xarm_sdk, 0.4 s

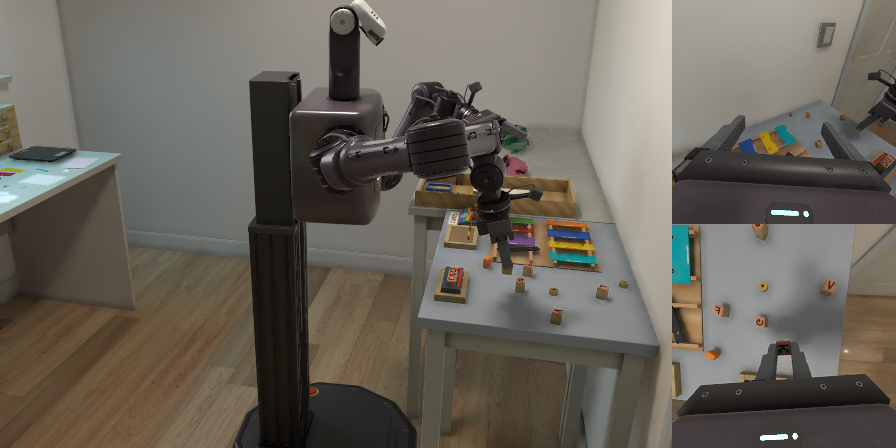R 429 -145 95, 26 6 -96, 4 -100 -6, 19. L 451 196 271, 77 -56 -29, -61 -79 -9, 110. Base. Camera 262 -1491 708, -14 92 -37, 99 15 -1
right.set_servo_cartesian([429.2, -144.6, 95.1, -176.7, -15.4, 1.6])
right.set_gripper_position(143)
left.set_servo_cartesian([451.0, 195.9, 271.3, -163.0, -72.2, -54.0])
left.set_gripper_position(850)
base.move(0.0, 0.0, 0.0)

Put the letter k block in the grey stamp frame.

right.set_servo_cartesian([394.8, -120.6, 96.7, -176.3, -13.3, -29.8])
right.set_gripper_position(0)
left.set_servo_cartesian([450.8, 196.2, 271.2, -163.1, -72.2, -53.9])
base.move(-0.1, -0.1, 0.0)
